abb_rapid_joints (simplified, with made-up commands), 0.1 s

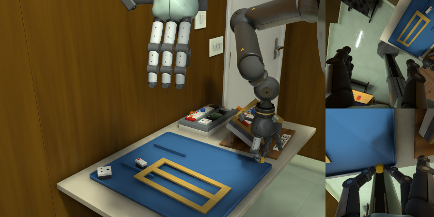R joints 74 42 -122 136 -67 -38 -61, 241 -194 63, -1 -1 -100, -48 -88 2, 16, tips 0 -18 145, 23 90 139, 0 15 146, -23 89 140. L joints -26 136 50 124 -74 40 -110, 418 247 457, 0 0 -100, 0 -100 0, 126, tips 0 76 145, 23 -74 147, 0 -74 147, -23 -74 147. Torso joints 891. Base. Camera 279 813 598, 27 -90 -35, -96 -28 -2
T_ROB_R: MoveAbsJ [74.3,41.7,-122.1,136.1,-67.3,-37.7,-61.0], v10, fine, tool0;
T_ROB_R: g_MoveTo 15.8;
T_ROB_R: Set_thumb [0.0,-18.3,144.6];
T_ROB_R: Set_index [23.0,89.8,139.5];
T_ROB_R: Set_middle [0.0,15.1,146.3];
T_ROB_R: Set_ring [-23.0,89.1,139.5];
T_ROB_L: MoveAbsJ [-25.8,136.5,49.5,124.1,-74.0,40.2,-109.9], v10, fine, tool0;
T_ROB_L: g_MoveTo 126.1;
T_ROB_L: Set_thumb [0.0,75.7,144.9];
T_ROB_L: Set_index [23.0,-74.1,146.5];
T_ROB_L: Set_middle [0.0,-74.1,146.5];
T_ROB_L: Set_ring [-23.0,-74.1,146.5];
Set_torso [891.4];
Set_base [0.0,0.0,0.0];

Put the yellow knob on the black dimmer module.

T_ROB_R: MoveAbsJ [81.1,49.3,-120.0,142.2,-71.0,-31.6,-58.1], v400, fine, tool0;
T_ROB_R: g_MoveTo 1.3;
T_ROB_R: Set_thumb [0.0,-4.2,139.5];
T_ROB_R: Set_index [23.0,87.8,140.5];
T_ROB_R: Set_middle [0.0,-6.2,137.1];
T_ROB_R: Set_ring [-23.0,83.1,143.5];
T_ROB_L: MoveAbsJ [-25.8,136.6,49.6,124.2,-74.0,40.3,-109.7], v10, fine, tool0;
Set_base [0.1,-0.1,0.0];
